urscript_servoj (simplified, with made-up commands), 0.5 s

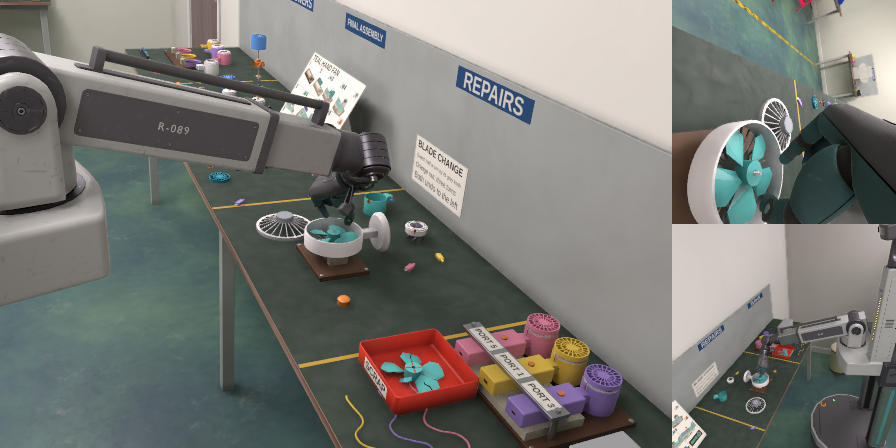R joints 5 73 111 48 -72 -141, 658 85 108, 47 16 -87, -34 94 -1, 17, tips 15 22 122, 15 73 123, 7 35 85, -9 31 78, -18 32 69. Torso joints 698. Base. Camera -156 -884 712, 58 69 -44, 78 -62 7
servoj([0.0854, 1.2762, 0.111, 0.8402, -1.2558, -2.4530])
rq_move(208)
set_thumb([0.015, 0.022, 0.122])
set_index([0.015, 0.073, 0.123])
set_middle([0.007, 0.035, 0.085])
set_ring([-0.009, 0.031, 0.078])
set_little([-0.018, 0.032, 0.069])
set_torso([0.698])
set_base([0.000, 0.000, 0.0000])

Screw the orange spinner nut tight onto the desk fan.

servoj([0.2250, 1.3298, 0.107, 0.6575, -1.5124, -2.1927])
rq_move(207)
set_middle([0.006, 0.035, 0.086])
set_ring([-0.009, 0.031, 0.077])
set_little([-0.018, 0.032, 0.071])
set_base([0.000, 0.000, 0.0001])
